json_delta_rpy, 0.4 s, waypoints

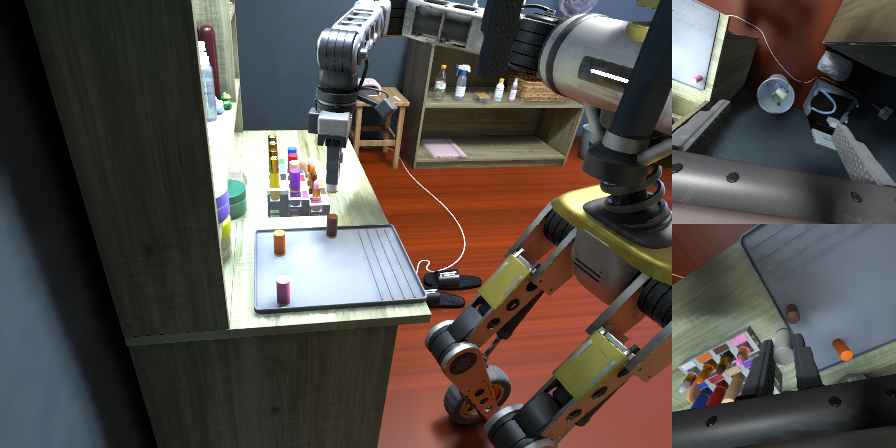R 437 -212 126, 1 1 -100, 43 90 1, 19. L 460 241 406, 0 0 -100, 0 100 0, 110. Base. Camera 680 458 469, -30 -79 -53, -94 33 5

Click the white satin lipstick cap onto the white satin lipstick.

{"right": {"position": {"x": -14.0, "y": -161.3, "z": 32.4}, "rotation": {"roll": -0.2, "pitch": 0.2, "yaw": -0.1}, "grip": 0.08}, "left": {"position": {"x": 0.0, "y": -0.1, "z": 0.4}}, "base": {"forward": -0.1, "left": 0.0, "turn_left": 0.0}}
